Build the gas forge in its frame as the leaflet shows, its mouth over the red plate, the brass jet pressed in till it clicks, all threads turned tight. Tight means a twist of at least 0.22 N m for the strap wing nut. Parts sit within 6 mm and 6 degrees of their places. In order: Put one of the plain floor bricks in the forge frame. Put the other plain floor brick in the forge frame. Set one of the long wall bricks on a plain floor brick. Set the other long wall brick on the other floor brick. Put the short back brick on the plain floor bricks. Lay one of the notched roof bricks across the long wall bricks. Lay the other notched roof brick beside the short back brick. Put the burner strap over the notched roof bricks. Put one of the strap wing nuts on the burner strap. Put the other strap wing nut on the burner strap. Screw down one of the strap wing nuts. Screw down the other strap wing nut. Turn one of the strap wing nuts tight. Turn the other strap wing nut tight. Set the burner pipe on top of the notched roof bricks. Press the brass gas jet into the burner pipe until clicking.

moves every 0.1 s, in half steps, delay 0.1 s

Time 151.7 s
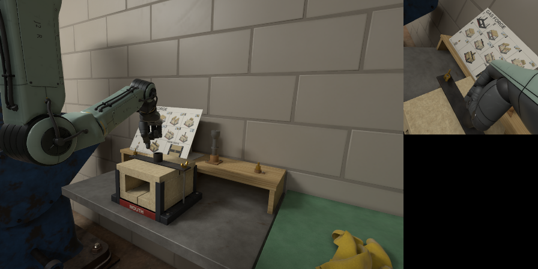C510 R439549461500600506490494599000t527552597i523557649m508552590r487548580e419520351

R419508554502452501500
R427512547503456503500
R444510536502468504500
R466506524502480504500
R485504511503490503500
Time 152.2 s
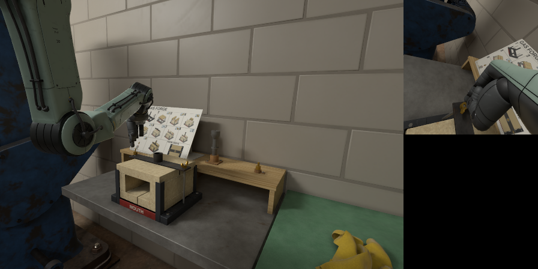C510 R422551471498600506459494591000t527552597i523557649m508552590r487548580e421520362

R496502502502496501500
hold
hold
R500514503
R500526503
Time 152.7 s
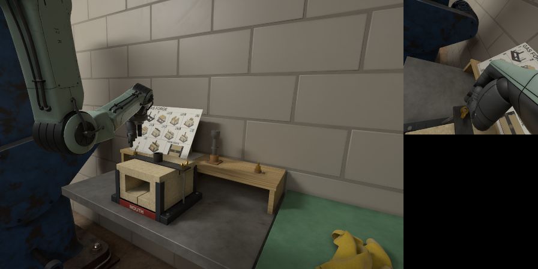C510 R421552472497600507456493589000t527552597i523557649m508552590r487548580e422519363

R502530504
R505526510
R512516516
R521504521500498500500
R529500515500496500500
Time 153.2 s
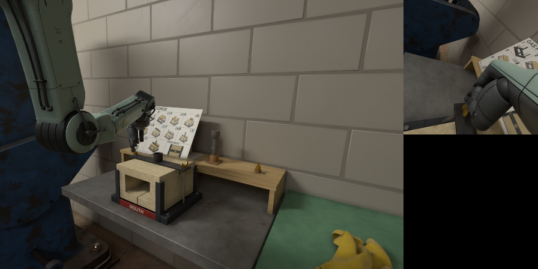C510 R423558476496600506455493589000t527552597i523556649m508552590r487548580e423519366

R536500505
R533500492501498498500
R528500480500496500500
R516500469500496500500
R506500466
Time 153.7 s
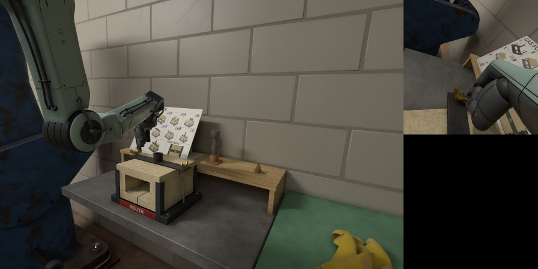C510 R431558473496600507452492588000t527553597i523559649m508552590r487548580e424519365

R492500467498496499500
R480502472i500499500
R470500482500496500500i500498500
R464500492
R464500508500496500500
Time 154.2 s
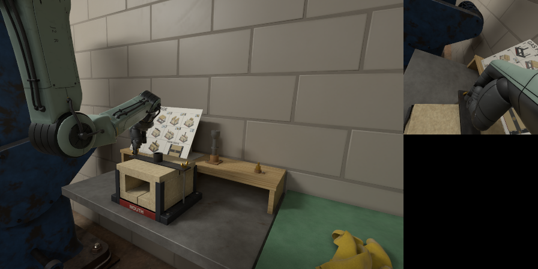C510 R426558467497600507450493586000t527553596i523556649m508552590r487548580e421520359

R470502519
R482502530499498502500
R492500536499496502500i500502501
R507498535i499503501
R519498530501498498500i499503501
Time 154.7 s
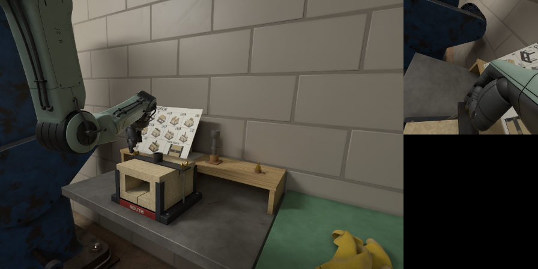C510 R422558474496600505447493585000t527553597i524555648m508552590r487548580e423519366

R530500518503498500500i499504501
R536500508502496501500
R535500493500496500500
R530500484i500502501
R519502472500498500500
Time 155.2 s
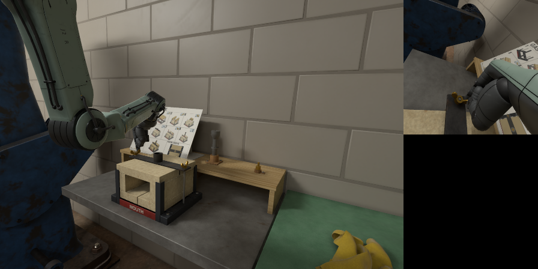C510 R430558475496600506445493583000t527553596i523559649m508552590r487548580e425518369

R509500465500496500500i500501500
R495500466
R482502469498496499500i500499500
R472502478i500497499
R461502487499496502500i500497499
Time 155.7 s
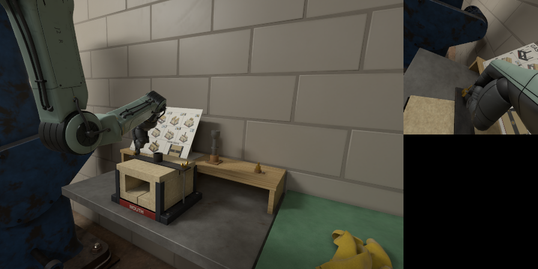C510 R429558467496600506443493582000t527553596i523561650m508552590r487548580e423519363

R460500503499496502500i500497499
R464502517499496502500i501496499
R478502528500496500500
R491500535500496500500i500499500
R504500535500496500500i499503501
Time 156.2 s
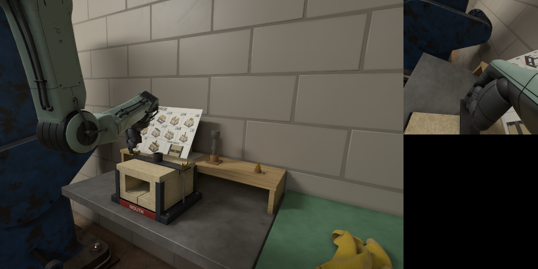C510 R421558472496600505440493580000t527552597i524554648m508552590r487548580e423519366

R515498532i499504501
R526498522502498501500i499505502
R535500512502498501500
R538500499500496500500i499503501
R533500486i500499500
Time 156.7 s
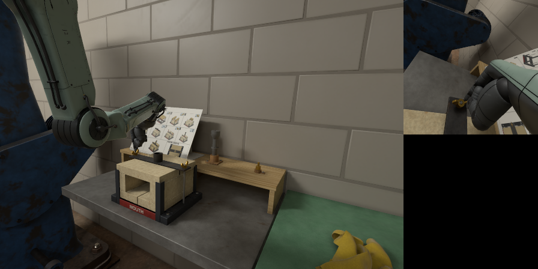C510 R428558476495600505437493578000t527553596i523561650m508552590r487548580e426517373

R522500474501498498500i500499500
R513500467501498498500
R499502465500496500500i501496499
R486502467i501496499
R476502476497496500500i501495499
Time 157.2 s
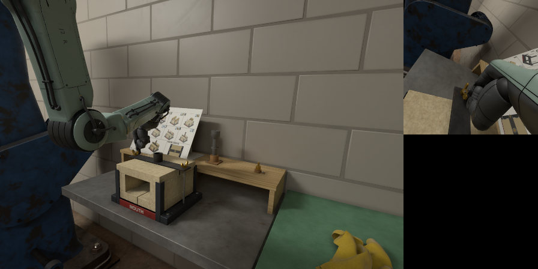C510 R431558470495600507436492576000t527553596i522562650m508552590r487548580e426518368

R465502485i501495498
R460500500500496500500
R464500514500496500500
R475500526500496500500
R488500532i499503501
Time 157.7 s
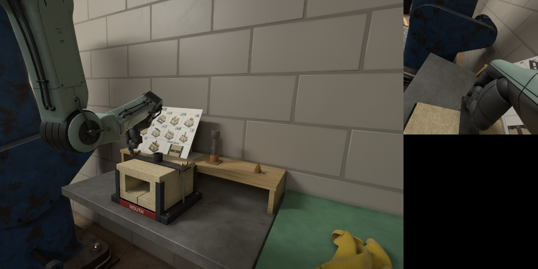C510 R422558470495600505433493574000t527553596i524552647m508552590r487548580e424519367

R501500535500498500500
R512500532500496500500i499505502
R523500525
R534500516502498501500i499504501
R538500502500496500500i499503501
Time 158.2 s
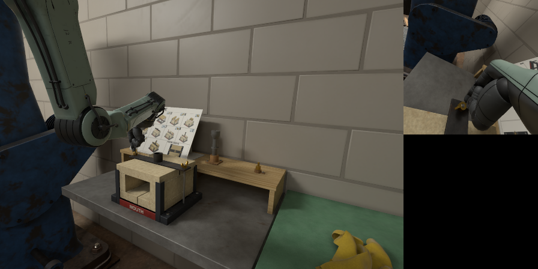C510 R424558477495600505431493572000t527553596i523557649m508552590r487548580e426517374

R536500489500496500500i499502500
R525500477i501496498
R515502468500498500500i501493497
R501500466500496500500i501491497
R489500467i501491497
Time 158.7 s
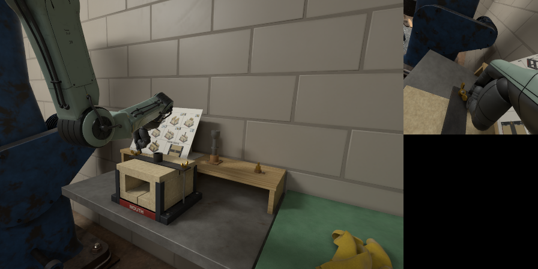C510 R431559471494600505429492570000t527553596i523558648m508552590r487548580e427517372

R478500473498496499500i501491497
R469500484i501495498
R466502497500496500500i501495498
R467502511i501497499
R475502523500498500500i500498499
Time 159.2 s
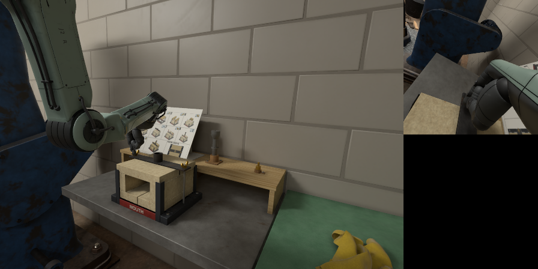C510 R423559468495600505427493568000t527553596i525547644m508552590r487548580e425518368

R484500531500496500500
R497500534i500501500
R509500535500498500500
R526498531503498500500i499504503
R539498529503496500500i499504503
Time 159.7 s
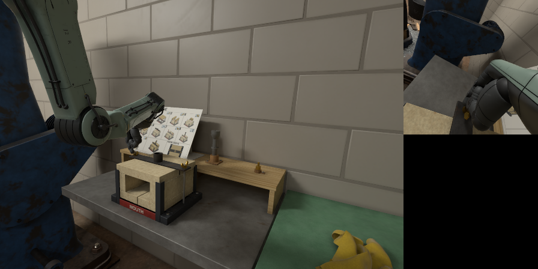C510 R421559474495600504425493566000t527553597i525546644m508552590r487548580e426517374

R528502517i499505502
Ri498507502
Ri498507502
hold
hold
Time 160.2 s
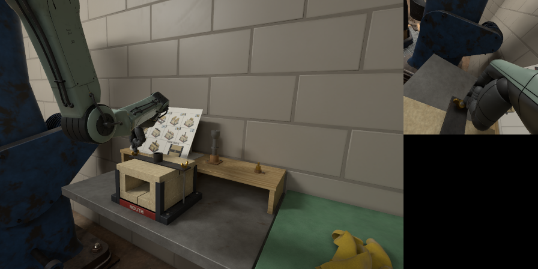C510 R425558477494600505424493565000t527553596i524554647m508552590r487548580e428516378

Ri499504502
R501500498500502500500
R502498489500526500500i499500500
R504500480500556500500i501494498
R504500477501568498500i501495498
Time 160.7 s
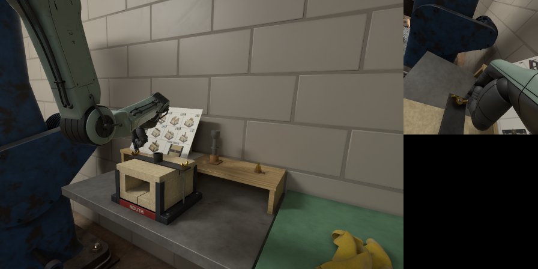C510 R427559476495600505439493579000t527553596i523560650m508552590r487548580e426518371

R508500475501570498500i501494498
R510502474500566500500i501493498
R508502475500562500500
R508502475498560499500i501489496
R508504475498558499500i502487496
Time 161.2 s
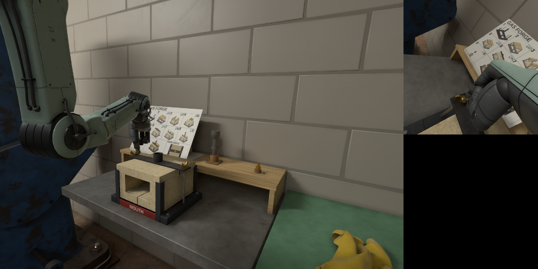C510 R428558472499600507495493600000t527553596i521568652m508552590r487548580e419520355

R508504473498556499500
R508504473498548499500i503483495
R508504475498526499500i503482494
Ri503480493
Ri502478493
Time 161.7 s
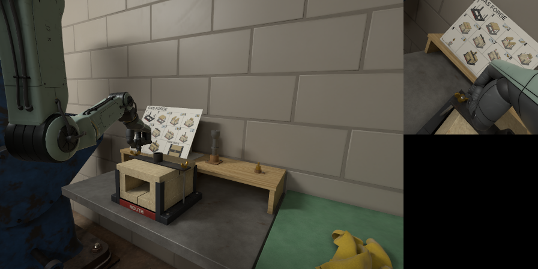C510 R428558470501600508527492596000t527553596i523568652m508552590r487548580e418520350

Ri503477492
R507504477i503476491
R507504474498496499500i504474490
R499506470497492500500i497474489
R494506468496490499500i493475490
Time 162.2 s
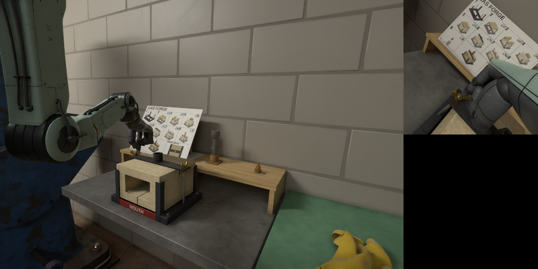C510 R430558470501600509526491596000t527553596i529568652m508552590r487548580e418520350

R501504469496492499500i502470488
hold
hold
hold
Ri507467488
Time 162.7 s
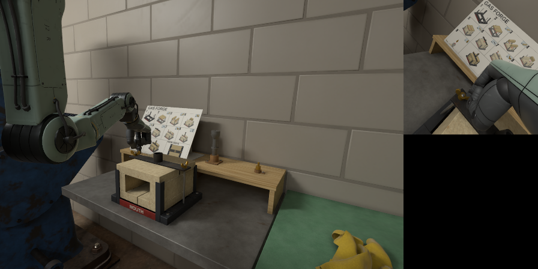C510 R428558469501600509521491597000t527553596i521571652m508552590r487548580e418520349

R505506473496502499500
R505506470496506499500
R504506469496510499500i507468488
R502506467496512499500
R502506467496510499500i507467488
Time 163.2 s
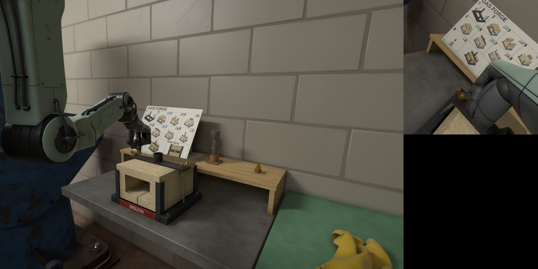C510 R428558469501600509525491596000t527553596i521570652m508552590r487548580e418520348

Ri507466487
hold
hold
Ri508465487
R504504474
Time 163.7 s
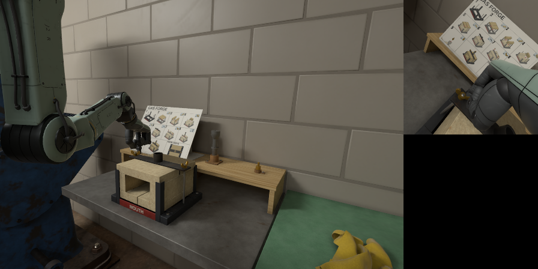C510 R428558469502600509528491596000t527553596i521571652m508552590r487548580e418520348

R508504485i508465487
R513504498
R515502510i508468487
R514492515i507472488
R511468512i506476489
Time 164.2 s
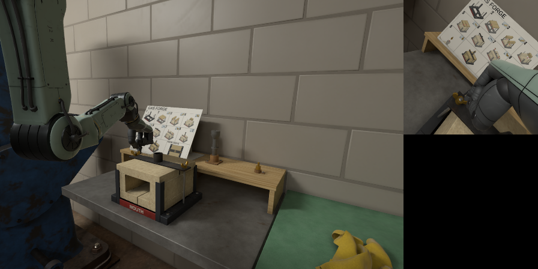C510 R431558473502600507529493596000t527552597i524553647m508552590r487548580e419520354

R520452502500494500500i506479489
R547458477500484500500i505483491
R572474457500474500500t500502499i500499499
R581486446499472502500i499505502
R581492446499472502500
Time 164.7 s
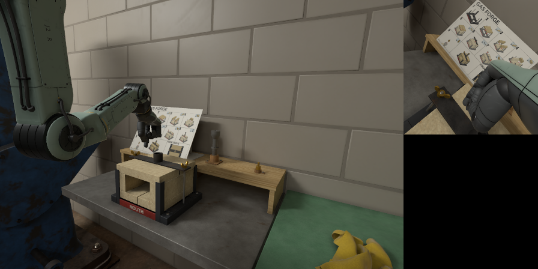C510 R445549466500600507512493599000t527551597i525548645m508552590r487548580e420520353

R579498447498472499500t501502499i499507503
R577500448498472499500
R580502448498472499500
R586504445498472499500i499504501
R586510445498472499500i499503501
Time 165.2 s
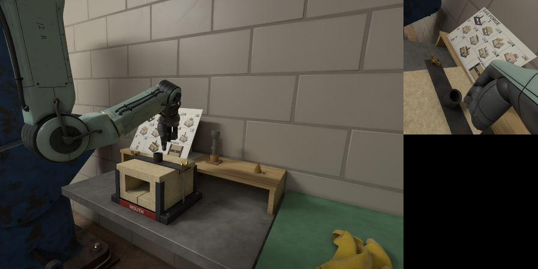C510 R464549453499600508488492599000t528553596i524555648m508552590r487548580e422520354

R580514448497472500500i500502501
R567516457497476500500i500501501
R546514471497484500500
R524508484497492500500
R508504494498496499500
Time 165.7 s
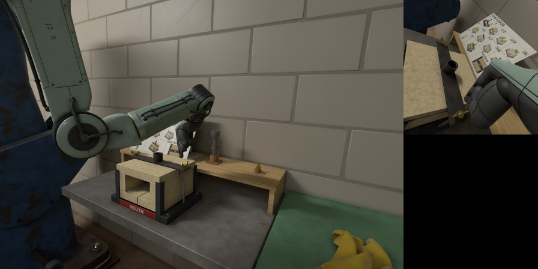C510 R482553441497600507467492594000t528553596i523557649m508552590r487548580e432519360

R501500498
hold
hold
R500512500
R500524500
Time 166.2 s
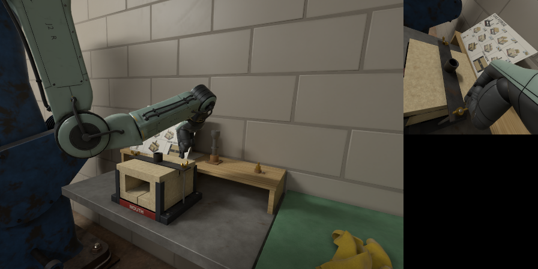C510 R482553441498600507467493594000t528553596i523557649m508552590r487548580e432519360

R503530503
R510528504
R520516496
R527504487
R530500484
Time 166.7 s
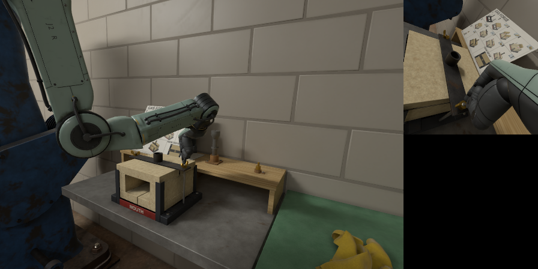C510 R485559440497600507466492594000t528553596i523559650m508552590r487548580e433519360

R533500484498502499500i500498499
R525500487
Ri500494498
hold
Ri501493498
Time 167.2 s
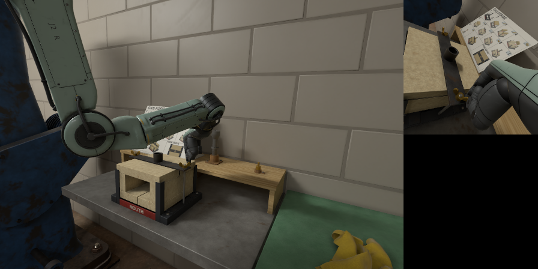C510 R489559438497600507467493594000t528553596i522563650m508552590r487548580e435518361

R505500494i501492497
R507500492500504500500i501490497
R505500483500522500500i502489497
R502500473500542500500i502489496
R499500467498552499500i502487496
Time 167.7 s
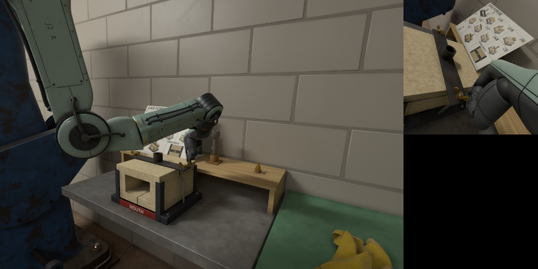C510 R489559437498600507478493597000t528553596i522565651m508552590r487548580e433519359

R496500468498550499500i503483494
R498500477500530500500i503480493
R500500484500510500500i504477492
Ri504475492
Ri504474491
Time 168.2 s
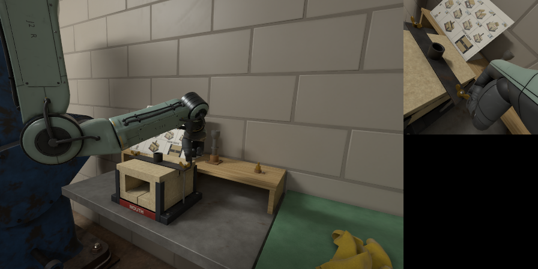C510 R489559434500600508506492600000t528553596i522569652m508552590r487548580e422520352

R498500487498504499500i504473490
R493502483497528500500i505474490
R487502478499552502500i505474490
R483500474500560500500i505474489
R480500474498556499500i505473489
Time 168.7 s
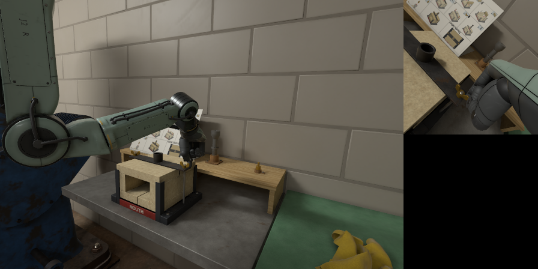C510 R488559433502600507537492593000t528553596i522565651m508552590r487548580e414520346

R482500479497540500500i505474490
R486500483499518502500i506470488
Ri506469487
Ri506471488
Ri506470487
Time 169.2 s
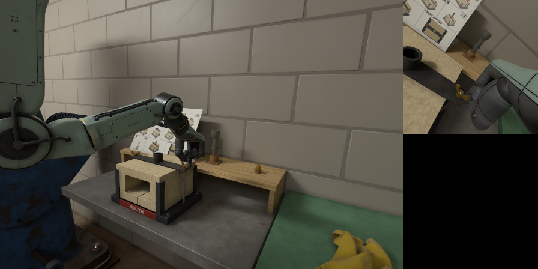C510 R488559432504600507553492584000t528553596i522563651m508552590r487548580e410520342

R482500481497512500500i506469486
R476500482497532500500
R470500482499544502500i507468485
R468502482499546502500
R466502484499546502500i507466484
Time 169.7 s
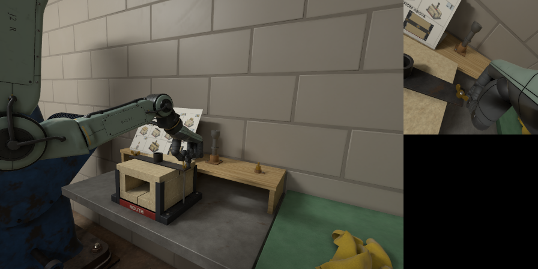C510 R486559431506600505576492565000t528553596i522564651m508552590r487548580e409519338

R467500487499540502500i507465483
R471500488499522502500
hold
R475500489499500504500
Ri508464482
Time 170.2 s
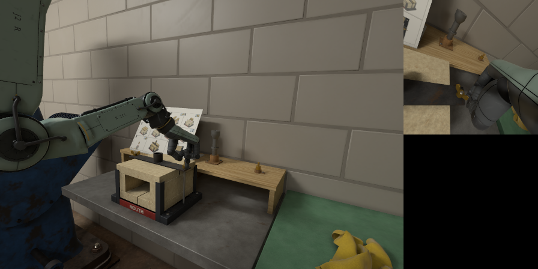C510 R485559430507600504587492549000t528553596i522564651m508552590r487548580e411519337

hold
R475500492499504502500
R471500493497526503500i508461480
R466500497497546503500
R462502501499556502500
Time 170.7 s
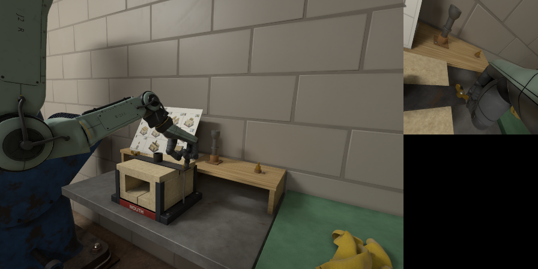C510 R483559430507600502595492531000t528553596i522566651m508552590r487548580e413520339

R461500505500558503500
R464500505500540503500
R469500505497516503500
hold
hold
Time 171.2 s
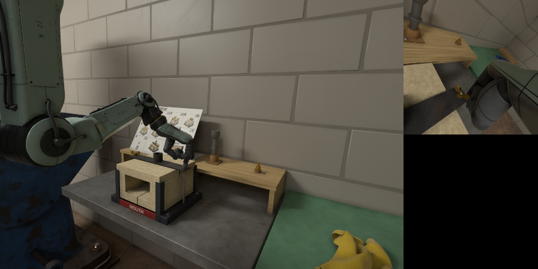C510 R482559431508600500600492501000t528553596i521568652m508552590r487548580e417520347

R471502506500512503500
R468502509500528503500
R465500512500534503500
R468502515499534504500i509457479
R470502513499520504500
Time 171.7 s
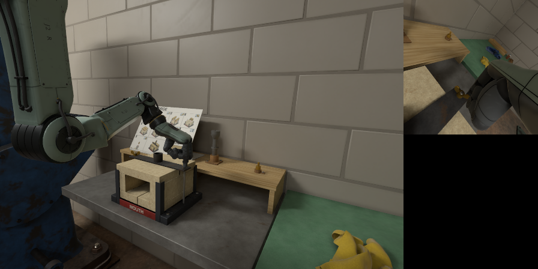C510 R481559432508600499598492480000t528553596i521571652m508552590r487548580e419520352

hold
hold
hold
R485502505
R496500502
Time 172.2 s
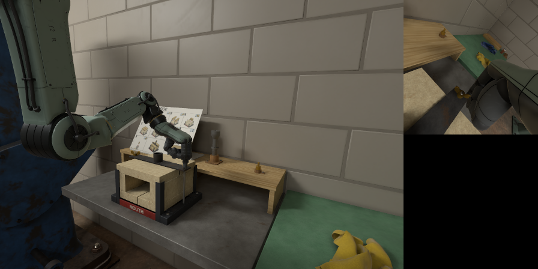C510 R481559432508600498596492474000t528553596i521571652m508552590r487548580e420520356

R506500500
R514496499
R516484500502500501500i508465481
R514472505i507470483
R507466504i506476485
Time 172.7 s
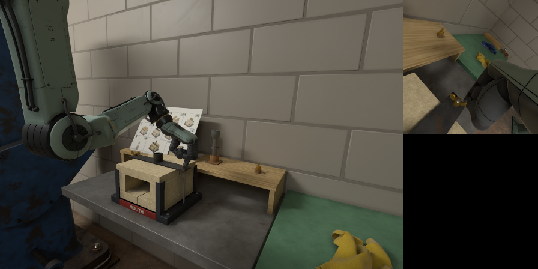C510 R487557431506600498596493474000t528552597i525546644m508552590r487548580e421520357

R502470501t500501500i505480487
R504484498i499506504
Ri498510506
Ri498510505
Ri499506502
